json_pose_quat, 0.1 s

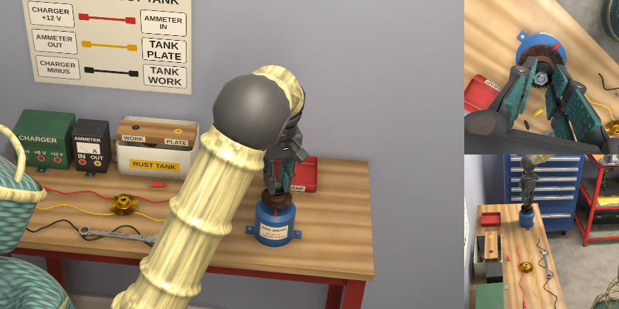R 684 -387 948, 1 1 -100, -49 87 0, 24. Camera -654 -541 2111, 76 15 -63, 22 -98 3
{"arm": {"position": [0.684, -0.387, 0.948], "rotation": [0.005, -0.252, 0.968, 0.002], "gripper": 0.024}}

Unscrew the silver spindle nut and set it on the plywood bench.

{"arm": {"position": [0.684, -0.388, 0.946], "rotation": [0.002, -0.235, 0.972, -0.001], "gripper": 0.000}}
